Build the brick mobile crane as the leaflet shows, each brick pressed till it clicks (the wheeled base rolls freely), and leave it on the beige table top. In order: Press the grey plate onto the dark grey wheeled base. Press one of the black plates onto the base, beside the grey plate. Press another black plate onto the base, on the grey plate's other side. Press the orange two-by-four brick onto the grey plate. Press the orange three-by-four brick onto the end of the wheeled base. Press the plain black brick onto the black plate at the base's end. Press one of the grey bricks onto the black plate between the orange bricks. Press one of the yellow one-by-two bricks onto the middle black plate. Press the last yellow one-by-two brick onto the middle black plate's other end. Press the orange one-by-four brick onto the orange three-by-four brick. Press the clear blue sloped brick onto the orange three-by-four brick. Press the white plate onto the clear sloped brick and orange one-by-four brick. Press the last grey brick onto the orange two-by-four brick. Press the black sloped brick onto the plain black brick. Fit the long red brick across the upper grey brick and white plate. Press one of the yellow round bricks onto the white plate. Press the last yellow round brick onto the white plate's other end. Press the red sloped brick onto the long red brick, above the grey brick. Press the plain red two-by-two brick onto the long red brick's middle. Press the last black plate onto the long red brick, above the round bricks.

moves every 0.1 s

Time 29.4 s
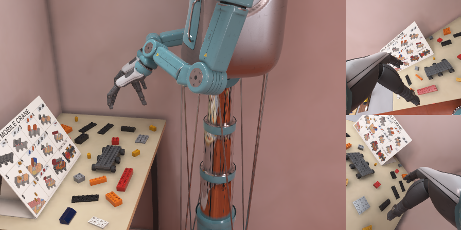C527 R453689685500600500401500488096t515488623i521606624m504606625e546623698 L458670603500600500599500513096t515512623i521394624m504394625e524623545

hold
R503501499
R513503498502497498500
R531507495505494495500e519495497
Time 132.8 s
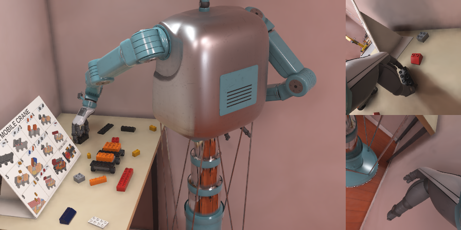C527 R573751684541591495422537551096t515488623i521606624m504606625e621664634 L396743672500600500544500590038t515489625i516417626m506456569e430654640

Lm500500497
L501494500
L504484498t502471495i502528495m500500497
L510477493500494500500
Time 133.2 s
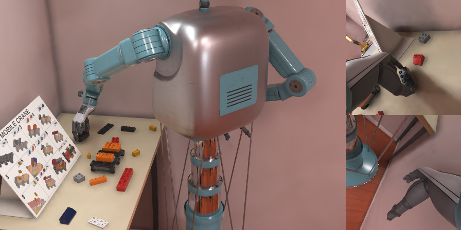C527 R573751684541591495422537551096t515488623i521606624m504606625e621664634 L397740672500600500544500590038t515490625i516418626m506456566e427652638

L518476487500483500500m500500497
L528476481500472500500
L538475477500465499500
L542476470500462499500m500499499
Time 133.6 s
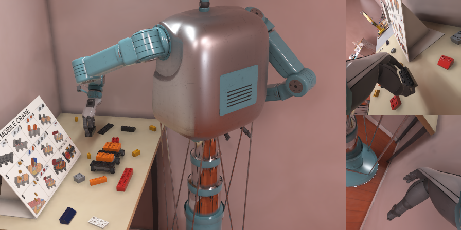C527 R573751684541591495422537551096t515488623i521606624m504606625e621664634 L411729664499600501505499600038t515490625i516418626m506456563e418648629

L539478463499461499500
L530484456499460499500e478496454
L520492451499460498500
L512498446500460498500
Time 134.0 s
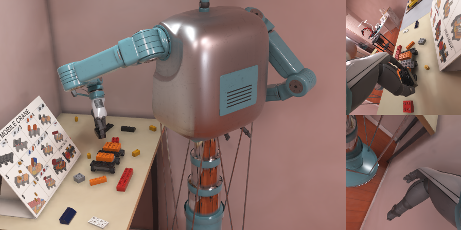C527 R573751684541591495422537551096t515488623i521606624m504606625e621664634 L423723646499600501451499587038t515490625i516418626m506455563e410646610

L508500442500460498500
L507500440500460499500
L506500439499460499500
L505501446499462499500
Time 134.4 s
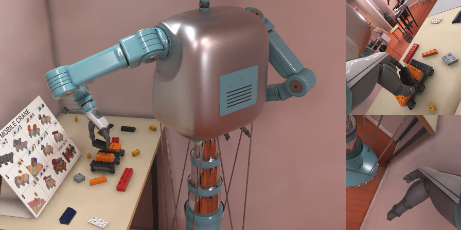C527 R573751684541591495422537551096t515488623i521606624m504606625e621664634 L426723625499600501416499554038t515490625i516418626m506455563e408640581

L504502457500464499500
L503505469500474499500
L502510477500487499500
L501511485
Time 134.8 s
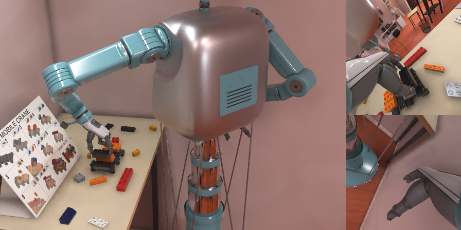C527 R573751684541591495422537551096t515488623i521606624m504606625e621664634 L428726610500600501402500520038t515490625i516418626m506455563e410632566

L500506493
hold
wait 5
L501501500
L502504500
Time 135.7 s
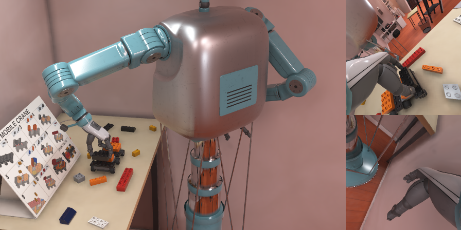C527 R573751684541591495422537551096t515488623i521606624m504606625e621664634 L428727609500600501402500520038t515490625i516418626m506455563e411632565

L501508500
L500510500
L500510500
L500508500
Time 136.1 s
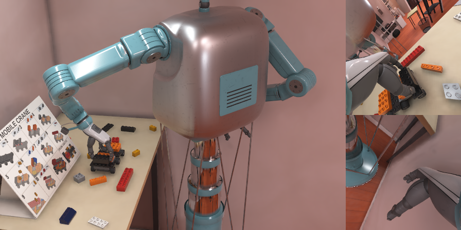C527 R573751684541591495422538551096t515488623i521606624m504606625e621664634 L429731609500600501402500520038t515490625i516418626m506455563e411634567

L500505501
L500503501
L501502501
L501501501
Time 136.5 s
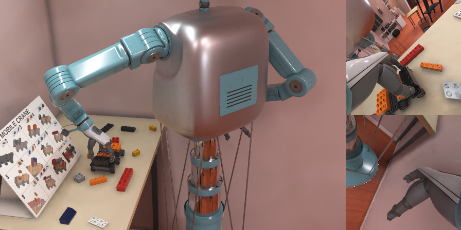C527 R573751684541591495422537551096t515488623i521606624m504606625e621664634 L429732609500600501402500520038t515490625i516418626m506455563e411636567

hold
L500500501
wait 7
L500500500500499500500
L500501500499499500500
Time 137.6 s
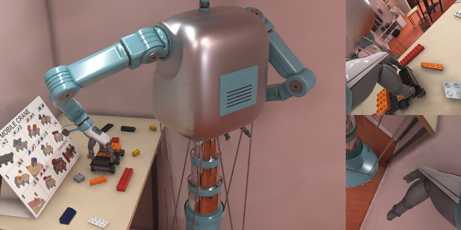C527 R573751684541591495422538551096t515488623i521606624m504606625e621664634 L429732610500600501402500519038t515490625i516418626m506455563e411636568

hold
hold
L500501500
L500502500
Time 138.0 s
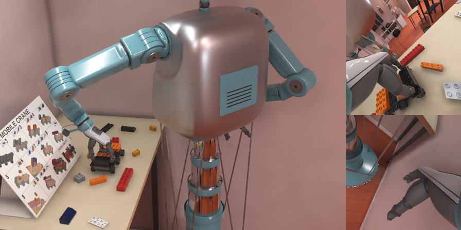C527 R573751684541591495422537551096t515488623i521606624m504606625e621664634 L429733610500600500402500519038t515490625i516418626m506455563e411636568

L499505500
L498507501
L499505500
L499503499
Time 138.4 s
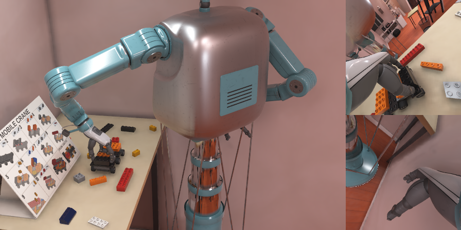C527 R573751684541591495422537551096t515488623i521606624m504606625e621664634 L429733610500600500402500519038t515489625i516417626m506455563e411637568

L500503499
hold
hold
hold
